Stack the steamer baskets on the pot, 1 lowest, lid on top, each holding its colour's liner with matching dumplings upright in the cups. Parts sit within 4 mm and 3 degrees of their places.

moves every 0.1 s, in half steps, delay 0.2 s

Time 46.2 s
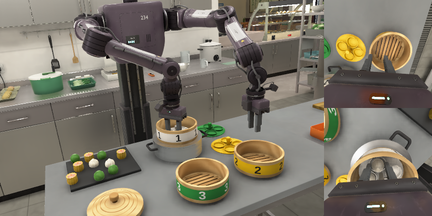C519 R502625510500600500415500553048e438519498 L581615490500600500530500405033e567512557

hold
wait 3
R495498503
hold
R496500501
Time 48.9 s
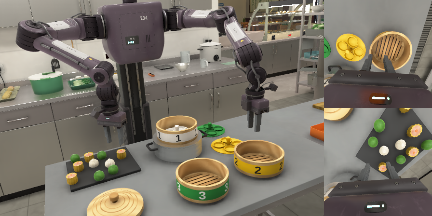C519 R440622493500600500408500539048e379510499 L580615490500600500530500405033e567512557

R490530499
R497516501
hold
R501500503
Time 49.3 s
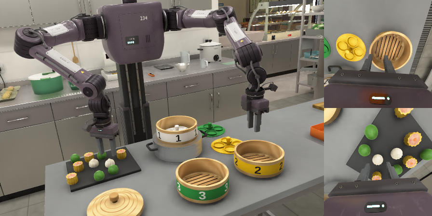C519 R433632491500600500407500538048e375515502 L580615490500600500530500405033e567512557

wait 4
R501498503
hold
R501498503
hold
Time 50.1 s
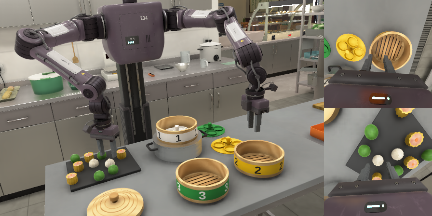C519 R434633491500600500407500538048e376516501 L580615490500600500530500405033e567512557

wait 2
R499512502
R499526502
R499532502
R499530502
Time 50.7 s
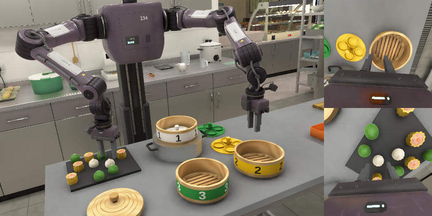C519 R434635491500600500407500538048e376517501 L580615490500600500530500405033e567512557

R499528502
R499522502
R499512504
hold
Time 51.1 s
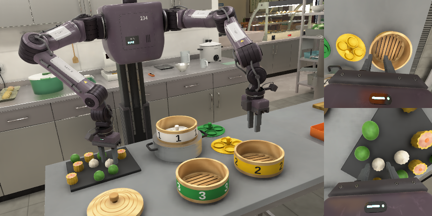C519 R434642491500600500407500538048e379520500 L580615490500600500530500405033e567512557

R499498502
R499498502500500500488
hold
hold
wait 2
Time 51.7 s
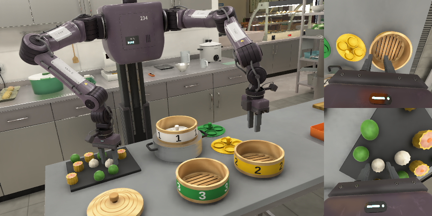C519 R434643491500600500407500538048e380521500 L580615490500600500530500405033e567512557

hold
hold
hold
R500496500
R500486500
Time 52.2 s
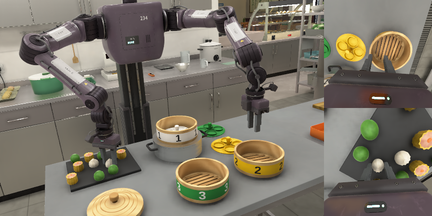C519 R434643491500600500407500538036e380521500 L580615490500600500530500405033e567512557

R501472503
R501456504
R503446505
R505452504e496476499
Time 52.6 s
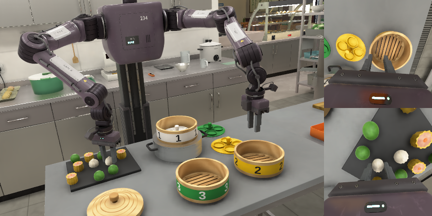C519 R434639491500600500407500538036e378520501 L580615490500600500530500405033e567512557

R505464504
R503478503
R503488503
hold
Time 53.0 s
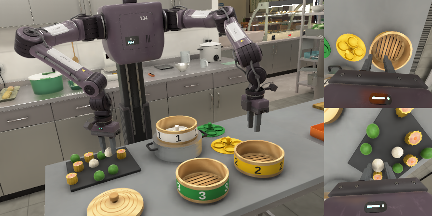C519 R435629492500600500407500538036e376514501 L580615490500600500530500405033e567512557

R499496502
hold
hold
R501480504
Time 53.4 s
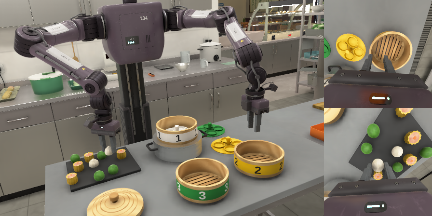C519 R435628492500600500407500538036e375514501 L580615490500600500530500405033e567512557

R506458506
R519440512
R536430520
R557434531
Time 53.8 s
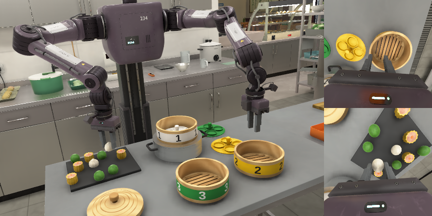C519 R436622492500600500407500538036e374513502 L580615490500600500530500405033e567512557

R577444541e569478468
R590458548
R595472551
R594482553
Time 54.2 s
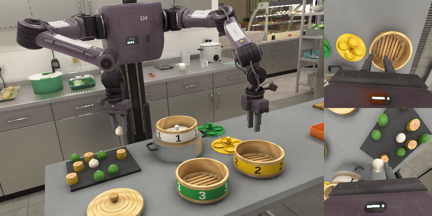C519 R453608500500600500407500538036e386507496 L580615490500600500530500405033e567512557

R595486551
R597490552500500500500e611504489
R596492554e614500499
R596494554e617486510
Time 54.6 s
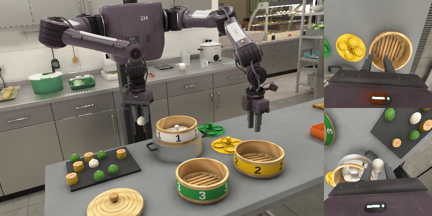C519 R475605512500600500407500538036e410508492 L580615490500600500530500405033e568512557

R595498551e612488519
R594510549e605510525
R587526549e597526533
R571544540
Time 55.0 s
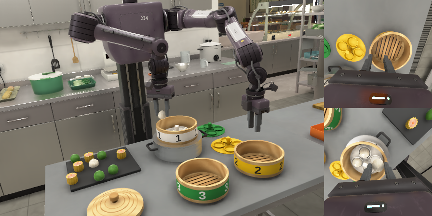C519 R497606523499600500407499538036e435507496 L581615490500600500530500405033e567512557

R550556528
R526556517
R508550507
R499540502e504534508
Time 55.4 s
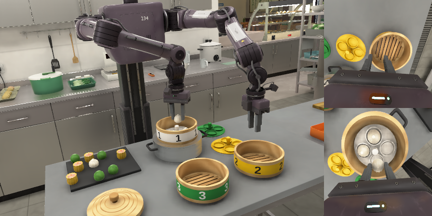C519 R509617529499600500407499538036e449516502 L581615490500600500530500405033e568512557

R497530501
R497518501
R497508501500500500512
hold
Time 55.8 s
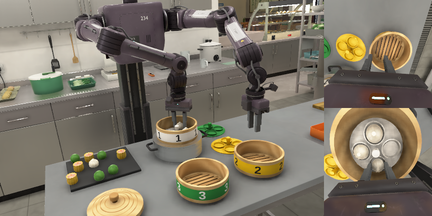C519 R510624530500600500407500538036e450521504 L580615490500600500530500405033e567512557

R497500501
hold
hold
hold
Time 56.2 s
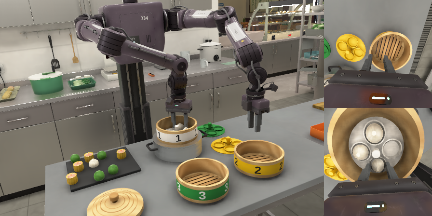C519 R510625530500600500407500538048e450521504 L581615490500600500530500405033e567512557

hold
hold
hold
R496498501
R494498500
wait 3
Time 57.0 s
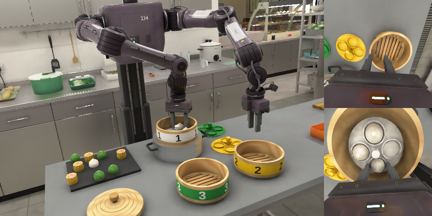C519 R509625529500600500407500538048e449521504 L581615490500600500530500405033e567512557

R497482501
R496460501
R488440498500498500500
R475428494500494500500
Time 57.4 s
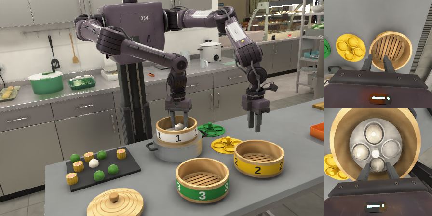C519 R509622529500600500407500538048e449520503 L581615490500600500530500405033e567512557

R447434481500488500500
R423448471500482500500
R408470466500478500500
R402488465500478500500e406476472
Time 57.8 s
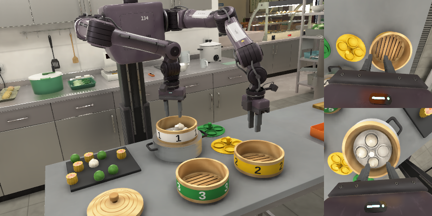C519 R499607525500600500404500529048e437510497 L581615490500600500530500405033e567512557

R400500464500476500500e404476480
R400506464500476500500
R402510465500476500500
R402512465500476500500
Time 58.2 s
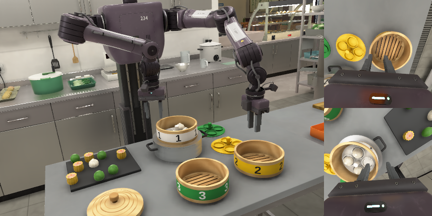C519 R480606518500600500401500514048e421506493 L580615490500600500530500405033e567512557

R400512464499478502500
R403512463499478502500e404492518
R403512463500476500500e405492526
R405514463500476500500e396506536
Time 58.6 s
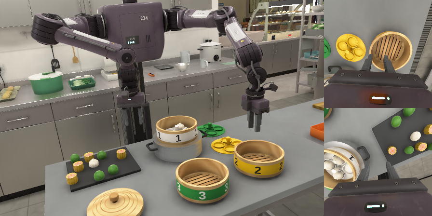C519 R455609509500600500400500494048e392504495 L580615490500600500530500405033e568512557

R404518465500476500500e400518544
R404522465500476500500e409522549
R406532466499478502500e423526551
R414542468499480502500e439530546
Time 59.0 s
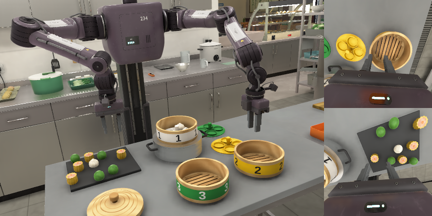C519 R437612501501600500403501478048e374506502 L580615490500600500530500405033e568512557

R431552474500482500500e464528533
R447558481498486499500e487518515
R470554490497492501500e505516497
R487544496
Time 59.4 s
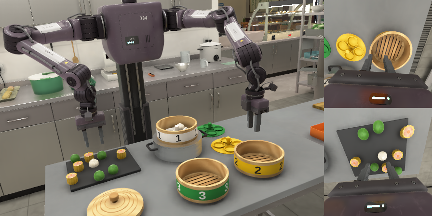C519 R419623495500600501407501464048e360512512 L580615490500600500530500405033e567512557

R496530501500498500500
R499516502
hold
hold
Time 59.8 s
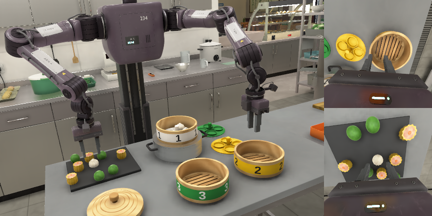C519 R416632493500600500408500461048e361515512 L580615490500600500530500405033e567512557

hold
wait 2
R503498503
hold
hold
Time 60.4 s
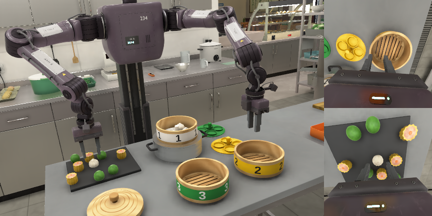C519 R416632493500600500408500461048e361515512 L580615490500600500530500405033e567512557

hold
R501512503
R501526503
R499532502e513524494
R499532502
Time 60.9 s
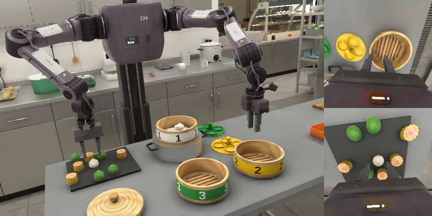C519 R416635494500600500408500461048e363516511 L580615490500600500530500405033e567512557

R499528504
R501522503
R501512503
hold
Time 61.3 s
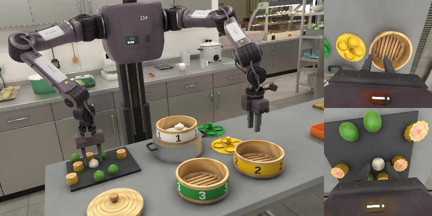C519 R416641494500600500408500461048e364520510 L580615490500600500530500405033e567512557

hold
R499498502500500500488
hold
hold
hold
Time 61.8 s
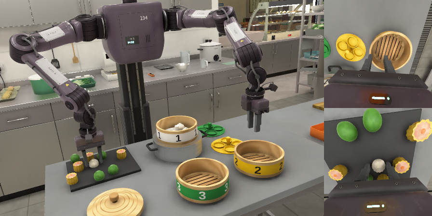C519 R416643494500600500408500461048e365520510 L580615490500600500530500405033e567512557

hold
hold
R499496502
R501482503
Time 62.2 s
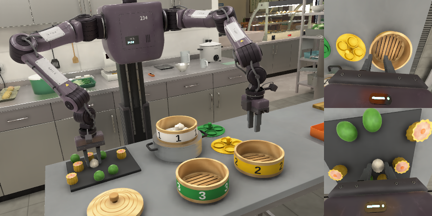C519 R416643494500600500408500461036e365520510 L580615490500600500530500405033e567512557

R503466503
R515452507498496499500
R525444514500492500500
R529452514500492500500
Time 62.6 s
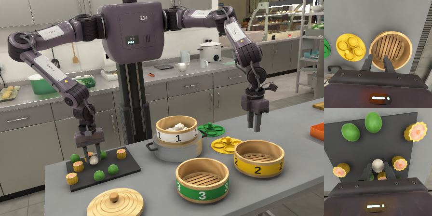C519 R418636494500600500408500460036e362518511 L580615490500600500530500405033e567512557

R528466511500494500500
R520480511
R513490506500498500500
R505496504
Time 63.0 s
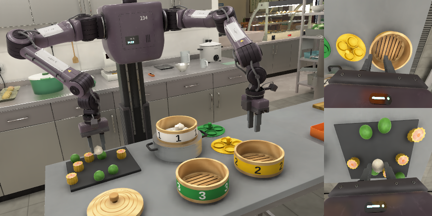C519 R423629496500600500410500456036e363516510 L580615490500600500530500405033e567512557

hold
hold
R512488508500496500500
R527476513500492500500
R545468518499488502500
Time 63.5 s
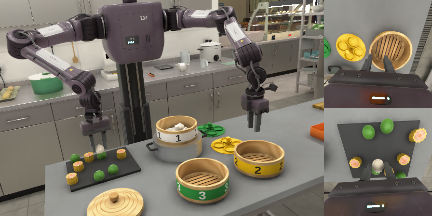C519 R424628497500600500410500455036e363516510 L580615490500600500530500405033e567512557

R561464526499484502500e550492463
R576462531500482500500
R583460535500480500500
R585460536500478500500
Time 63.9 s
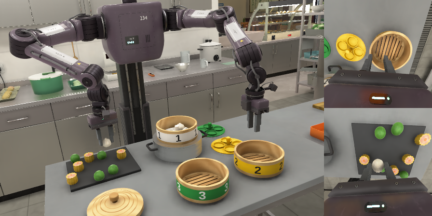C519 R435621501500600500416500446036e373515503 L580615490500600500530500405033e567512557

R585460536500478500500
R583462535500480500500e588486467
R583462535500478500500
R585464536500478500500e599474479
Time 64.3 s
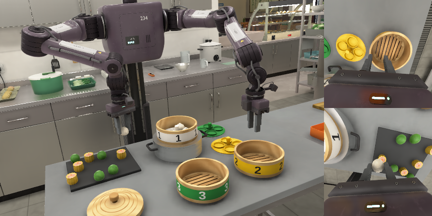C519 R455612508500600500426500433036e391513495 L580615490500600500530500405033e567512557

R588466534500478500500e605468485
R587474536500478500500e604480497
R589484537501478498500e601476505
R585508536500478500500e601484511
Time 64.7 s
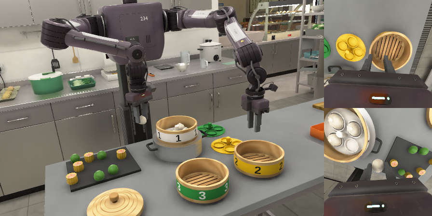C519 R472605514500600500437499422036e408508492 L580615490500600500530500405033e568512557

R576530531500480500500e596510520
R555552524501486498500e568532517
R531564514501492498500e536546512
R511560506501496498500e517548507
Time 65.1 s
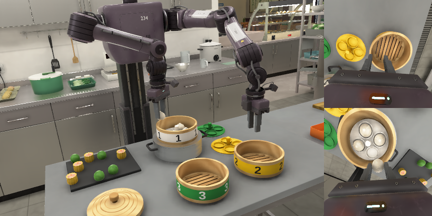C519 R491607522499600500450499413036e431507495 L581615490500600500530500405033e568512557

R499550502
R497536501
R497526503
R497516501
